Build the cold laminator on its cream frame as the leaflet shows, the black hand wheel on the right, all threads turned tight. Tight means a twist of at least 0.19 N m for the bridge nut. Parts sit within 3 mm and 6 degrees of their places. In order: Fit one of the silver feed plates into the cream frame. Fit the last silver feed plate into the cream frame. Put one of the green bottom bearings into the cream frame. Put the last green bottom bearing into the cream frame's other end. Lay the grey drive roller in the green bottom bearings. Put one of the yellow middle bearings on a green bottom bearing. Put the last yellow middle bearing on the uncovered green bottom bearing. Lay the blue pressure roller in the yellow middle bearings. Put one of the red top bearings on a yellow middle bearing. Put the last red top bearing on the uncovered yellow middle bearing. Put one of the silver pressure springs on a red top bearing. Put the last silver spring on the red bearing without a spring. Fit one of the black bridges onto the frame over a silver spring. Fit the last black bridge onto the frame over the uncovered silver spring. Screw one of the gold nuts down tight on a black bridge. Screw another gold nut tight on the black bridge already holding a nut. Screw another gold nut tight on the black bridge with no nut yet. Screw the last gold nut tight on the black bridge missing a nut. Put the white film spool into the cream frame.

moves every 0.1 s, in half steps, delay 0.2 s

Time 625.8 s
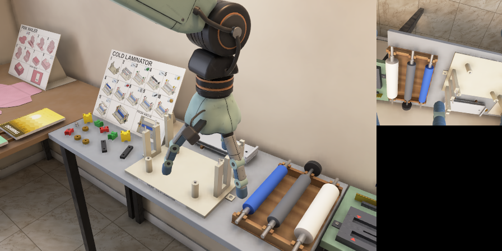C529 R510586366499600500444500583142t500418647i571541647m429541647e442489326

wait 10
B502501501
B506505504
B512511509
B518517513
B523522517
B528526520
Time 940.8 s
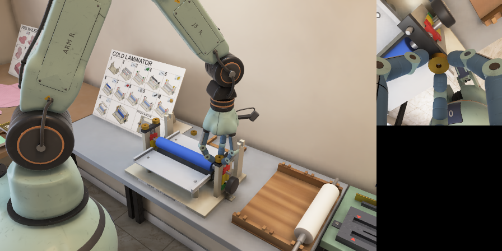C529 R520622424499600499491499400026t500477646i517510646m483512646e465495406

R500500500500380500500
R500500500500380502500t500499500i502501500m498500500
R500500500500382502500
R500500500500380500500
R500500500500382500500
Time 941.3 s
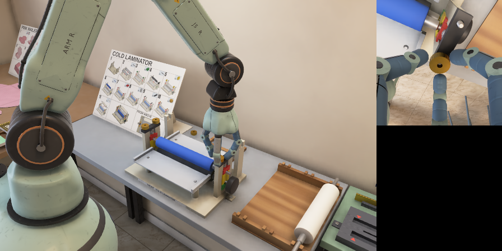C529 R520622424499600499591501458031t500476646i520512646m480512646e465495406

R500500500500382500500
R500500500500382500500
R500500500500380500500
R500500500500380500500
R500500500500384500500
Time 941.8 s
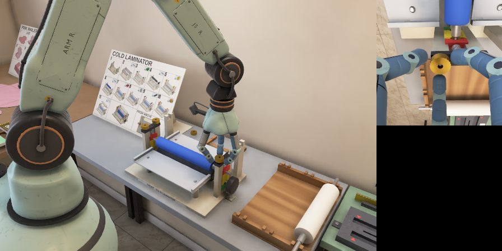C529 R520622424500600500577501564032t500476646i521512646m479512646e464495406

R500500500500382500500
R500500500500380500500
R500500500500382500500
R500500500498382500500
R500500500498382500500
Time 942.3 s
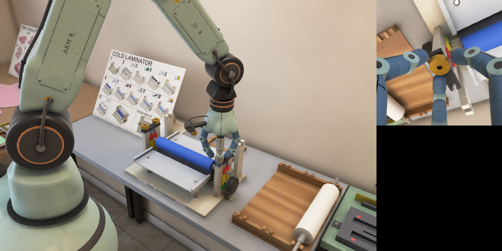C529 R520622424499600500477500597032t500476646i521512646m479512646e465495406

R500500500500384500500
R500500500500382500500
R500500500500382500500
R500500500500390500500
R500500500500432500500
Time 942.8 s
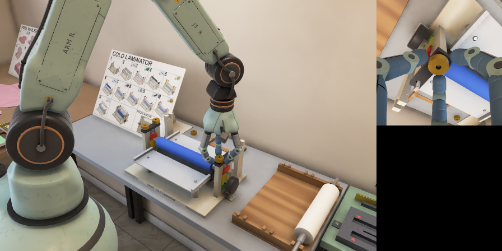C529 R520622424499600499402500522032t500476646i521512646m479512646e465495406

R500500500500476500500
hold
R500500500500500500500
hold
Rt500504500i497498500m504497500
R500500500500504500500
R500500500500506500500t500504500i497498500m504498500
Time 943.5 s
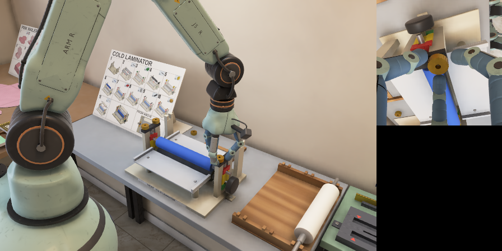C529 R520622424499600499400499491030t500477646i520512646m480512646e465495406

R500500500500506500500t500504500i497498500m504498500
R500500500500506500500t500504500i497498500m504498500
R500500500500508500500t500499500i497498500m500499500
R500500500500516500500i496498501
R500500500500554500500t500504498i497498498m505497497
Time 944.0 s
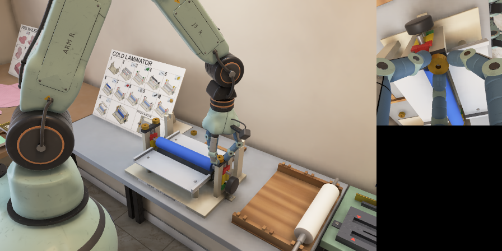C529 R520622424500600499400499497021t500481647i516509646m484510647e465495406

R500500500500594500500t500511496i490495494m513493494
R500500500500614500500t500513495i487493492m516490492
R500500500500616500500t500513495i486492492m516488491
R500500498500618500500t500514493i484491490m517486489
R500500498500616500500t500514493i483491490m518486488
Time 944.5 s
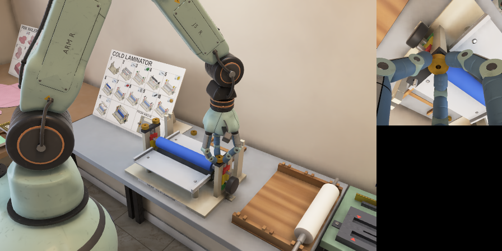C529 R520622424499600500431500572018t500483646i514508646m486511646e465495406

R500500498500616500500t500514493m518485488
R500500498500618500500
R500500498500620500500
R500500498500618500500
R500500498500616500500
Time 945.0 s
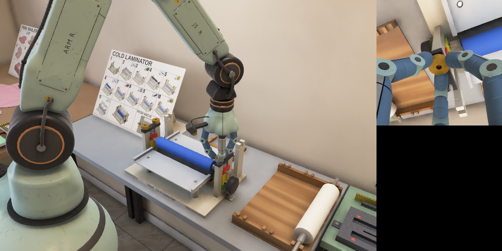C529 R520622424500600500523501597018t500483646i514509646m486511646e465495406

R500500498500616500500
R500500496500618500500
R500500496500620500500
R498500498500618500500
R498500498500618500500m516484488
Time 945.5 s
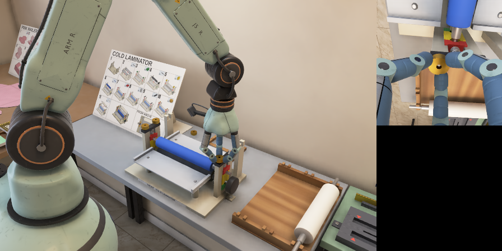C529 R521622424500600499597500523017t500483646i514508646m487511646e465496407

R498500498500618500500
R498500498500620500500
R498500498500618500500
R498500498500618500500
R498500498500618500500
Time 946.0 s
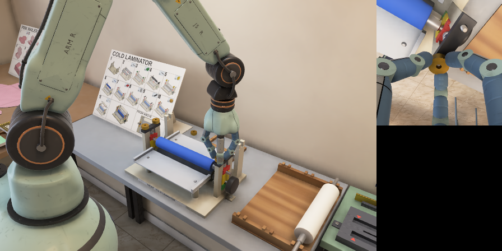C529 R521622424499600499554500416017t500483646i514508646m487510646e465496407

R498500498500618500500
R498500500500616500500t500515493i484492491
R498500500500616500500
R498500500500616500500
R498500500498610500500
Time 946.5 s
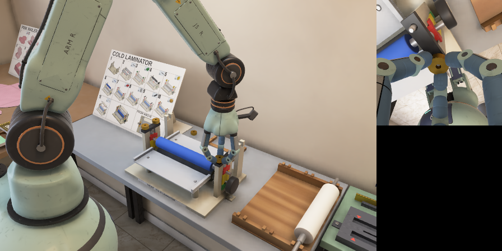C529 R521622424499600500449499414017t500482646i514508646m487510646e465496406

R500500500498568500500
R500500500500524500500
hold
hold
R500500500500494500500t500508496i492496496m508492495
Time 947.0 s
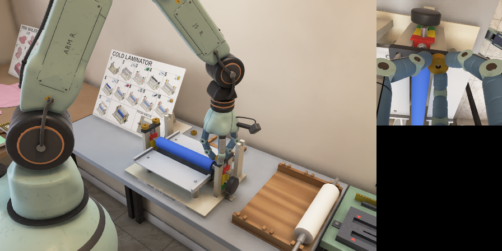C529 R520622424499600500413499452017t500482646i514508646m487510646e465496406

R500500500500482500500t500499500i500500501m501500500
R500500500500444500500t500498500i502501500m498501500
R500500500500408500500t500496500i504502500m497502500
R500500500500392500500t500496500m497502500
R500500500500388500500i503501500
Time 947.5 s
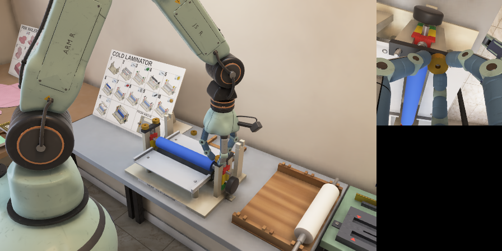C529 R520622424499600500438499421023t500479646i516510646m484510646e465496406

R500500500500388500500t500499500i502501500m497502500
R500500500500386500500i502501500m497501500
R500500500500388500500i502501500
R500500500500390500500t500499500
R500500500500388500500
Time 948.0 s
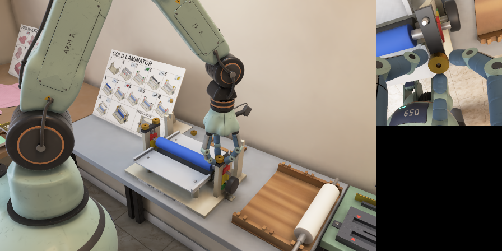C529 R520622424499600499539500408030t500476646i520511646m480513647e465495407

R500500500500386500500
R500500500500388502500
R500500500500388502500
R500500500500390500500
R500500500500388500500
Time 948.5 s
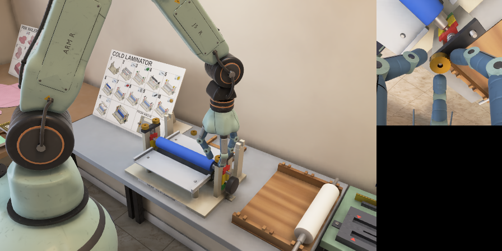C529 R520622424499600499598501479032t500476646i520512646m479513647e465496407

R500500500500386500500
R500500500500388500500
R500500500500388500500
R500500500500388502500
R500500500500388502500
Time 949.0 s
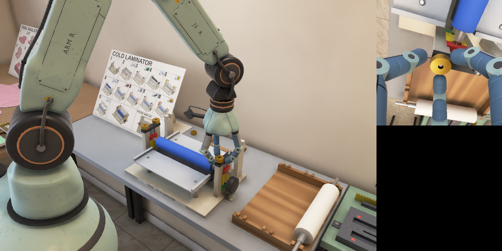C529 R520622424500600499566501575032t500476646i520512646m479513647e465495406

R500500502500386500500
R500500500500386500500
R500500500500386500500
R500500500500388500500
R500500500500388500500
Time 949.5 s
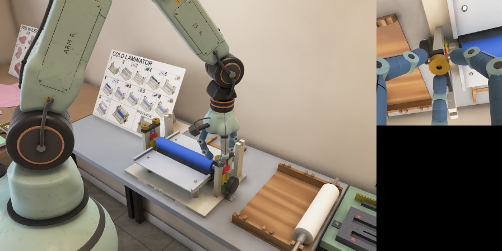C529 R520622424499600500466500594032t500476646i520512646m479513647e465496406

R500500500500388500500
R500500500500394500500
R500500500500434500500
R500500500500478500500
hold
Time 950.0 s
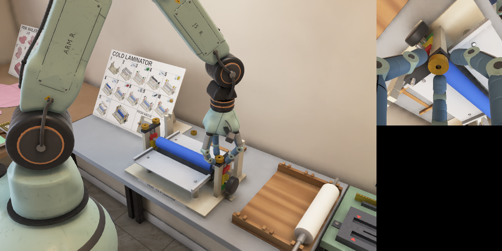C529 R520622424499600499402499520032t500476646i520512646m479513647e465496407

hold
R500500500500504500500t500505500i497498500m504497500
R500500500500506500500
R500500500500506500500t500505500i497498500m504497500
R500500500500508500500t500505500i497498500m505497500
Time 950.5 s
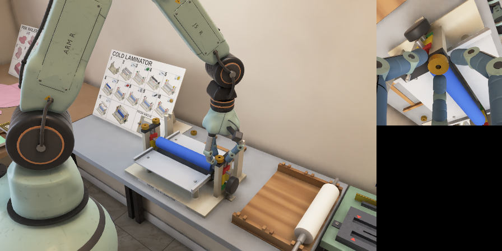C529 R520622424499600499402499520028t500478646i519511646m481511647e465496407

R500500500500508500500t500505500i497498500m501499499
R500500500500506500500t500499500i496498501
R500500500500506500500m500499499
R500500500500516500500t500505498i497499498m505496498
R500500500500554500500t500511496i491495494m512492495
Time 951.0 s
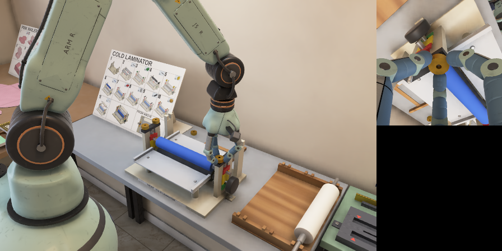C529 R521622424499600499404499527022t500480647i515509647m483511647e465496407

R500500500500596500500t500514495i487493492m515491493
R500500500500614500500t500513494m515490492
R500500498500616500500t500514493i485492491m516489490
R498500498500618500500t500515493i483490490m518488489
R498500500500620500500i482490489m519487488
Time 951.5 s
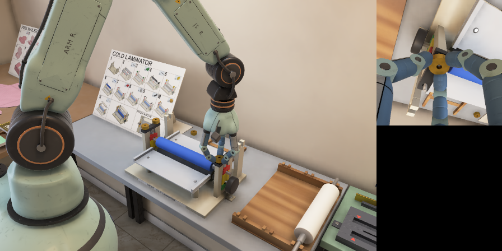C529 R521622424499600500446500584019t500483647i515508646m485510647e465496406

R500500500500620500500t500515493
R500498500500618500500
R500498500500618500500
R500500498500620500500
R500500498500620500500
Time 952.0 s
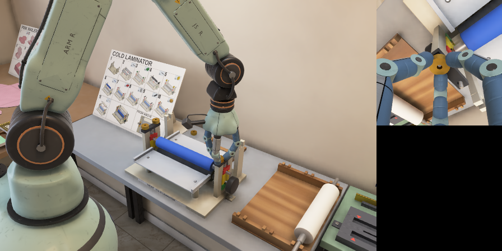C529 R520622424499600500552501585018t500484646i514509646m485511646e465496407

R500498498500618500500i483490490
R500498498500618500500
R500500500500620500500
R500500500500618500500
R500498500500616500500i480492489m517486489
